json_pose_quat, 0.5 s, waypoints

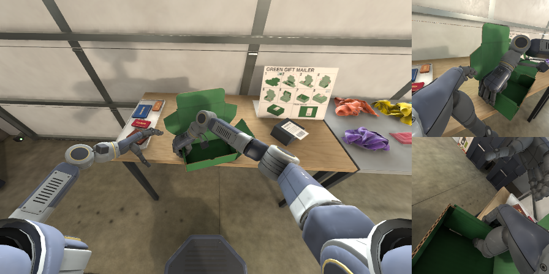R 509 117 811, -1 5 -100, -20 98 5, 3, tips 15 32 123, 22 50 124, 4 51 125, -12 55 120, -27 60 108. L 465 208 923, 2 -74 -67, -95 20 -25, 96, tips 15 25 115, 21 -119 117, 4 -119 118, -12 -120 114, -28 -115 94. Base. Head 0 49. Camera 112 2 1402, 66 0 -75, 0 -100 0
{"right": {"position": [0.509, 0.117, 0.811], "rotation": [0.000, 0.103, -0.994, -0.026], "gripper": 0.003, "thumb": [0.015, 0.032, 0.123], "index": [0.022, 0.050, 0.124], "middle": [0.004, 0.051, 0.125], "ring": [-0.012, 0.055, 0.120], "little": [-0.027, 0.060, 0.108]}, "left": {"position": [0.465, 0.208, 0.923], "rotation": [0.228, 0.537, -0.739, 0.337], "gripper": 0.096, "thumb": [0.015, 0.025, 0.115], "index": [0.021, -0.119, 0.117], "middle": [0.004, -0.119, 0.118], "ring": [-0.012, -0.120, 0.114], "little": [-0.028, -0.115, 0.094]}, "base": [0.000, 0.000, 0.000], "head": [0.001, 0.852]}

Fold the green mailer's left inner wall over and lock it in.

{"right": {"gripper": 0.006, "thumb": [0.015, 0.030, 0.123], "index": [0.022, 0.052, 0.125], "middle": [0.004, 0.053, 0.124], "ring": [-0.012, 0.057, 0.120], "little": [-0.027, 0.062, 0.108]}, "left": {"thumb": [0.014, 0.025, 0.116], "index": [0.021, -0.118, 0.116], "ring": [-0.013, -0.120, 0.114], "little": [-0.028, -0.116, 0.094]}, "head": [0.002, 0.851]}
